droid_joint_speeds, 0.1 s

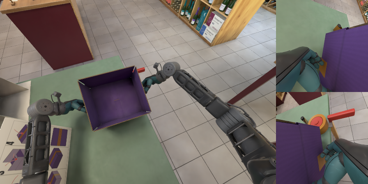R joints 32 40 -29 81 79 -73 49, 570 -214 123, -32 79 -52, 79 -8 -61, 69, tips 15 5 124, 22 89 126, 4 89 125, -12 89 121. L joints 35 15 -20 73 58 -83 46, 596 94 119, -41 -74 -53, -79 1 61, 69, tips 16 -4 124, 23 -89 126, 4 -88 125, -13 -89 122. Torso joints 361. Base. Head -25 58. Camera 222 -29 751, 48 -22 -85, -42 -91 0

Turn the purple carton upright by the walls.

[0.36, -0.28, -0.19, -0.76, 0.11, -0.51, 0.04, 0.30, 0.000, 0.000, 0.000, 0.000, 0.000, 0.000, 0.000, 0.000, 0.000, 0.000, 0.000, 0.000, 0.34, -0.19, -0.03, -0.85, 0.14, -0.28, -0.03, 0.43, -0.002, -0.017, -0.003, -0.011, -0.002, -0.006, 0.000, 0.000, 0.000, 0.000, 0.000, 0.000, 0.000, 0.000, 0.000, 0.00, 0.00, 0.00]
